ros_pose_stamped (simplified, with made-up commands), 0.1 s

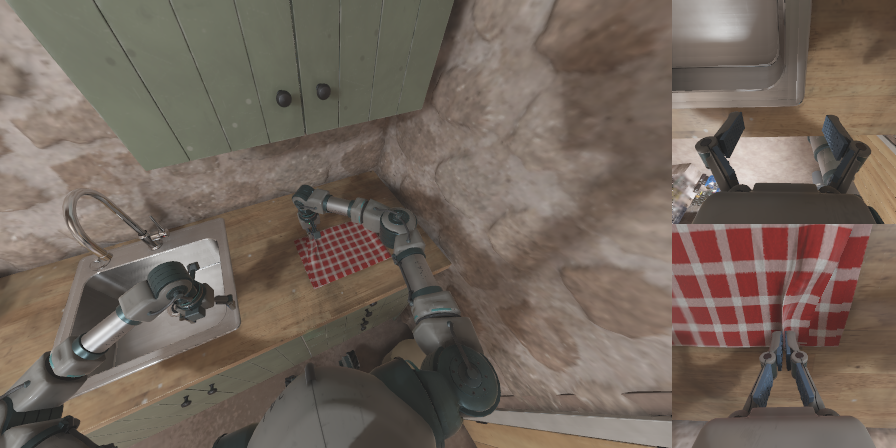R 608 -119 935, 0 -4 -100, -8 100 -4, 2. L 385 238 1010, 0 -1 -100, 0 -100 1, 96. Base. Head -20 52. Camera 74 -24 1684, 58 -21 -79, -34 -94 0
right_pose: {position: {x: 0.6082, y: -0.1190, z: 0.9346}, orientation: {x: 0.042, y: -0.999, z: 0.020, w: 0.001}}
right_gripper: {position: 0.0023}
left_pose: {position: {x: 0.3849, y: 0.2385, z: 1.0103}, orientation: {x: 1.000, y: 0.000, z: -0.001, w: 0.003}}
left_gripper: {position: 0.0960}
base: {forward: 0.0000, left: 0.0000, turn_left: 0.000}
head: {pan: -0.350, tilt: 0.899}

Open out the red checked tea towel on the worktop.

right_pose: {position: {x: 0.6082, y: -0.1217, z: 0.9361}, orientation: {x: 0.041, y: -0.999, z: 0.020, w: 0.000}}
right_gripper: {position: 0.0004}
base: {forward: 0.0001, left: -0.0001, turn_left: 0.000}
